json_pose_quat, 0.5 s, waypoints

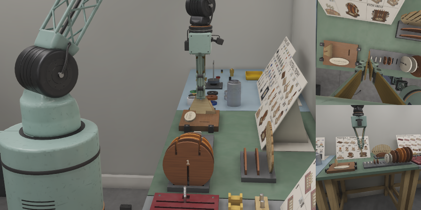R 541 -424 170, -4 0 -100, -100 1 4, 5. Base. Camera -1321 -517 700, 95 13 -29, 13 -99 -3
{"arm": {"position": [0.541, -0.424, 0.170], "rotation": [0.012, 0.703, -0.711, -0.013], "gripper": 0.005}, "base": [0.000, 0.000, 0.000]}

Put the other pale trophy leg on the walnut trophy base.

{"arm": {"position": [0.652, -0.433, 0.154], "rotation": [0.003, 0.703, -0.711, -0.004], "gripper": 0.000}}
